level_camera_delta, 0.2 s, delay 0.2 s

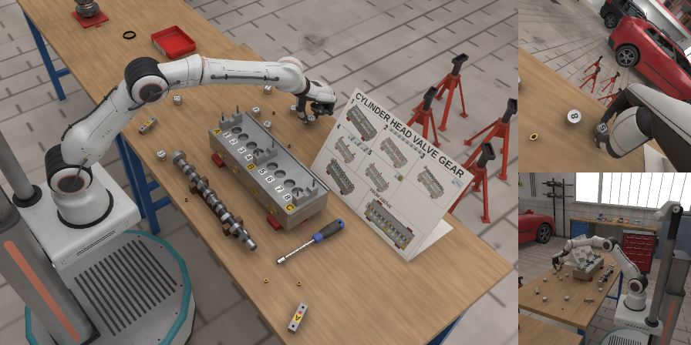R 175 1148 1240, 0 100 0, 81 0 59, 11, tips 21 43 176, 22 91 177, 9 62 103, -14 57 91, -30 56 83. Base. Camera 1178, 0 76 65, 100 0 0

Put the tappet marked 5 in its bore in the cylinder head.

R499486497500500500489t504534488i505468488m500500494r500501494l501501495
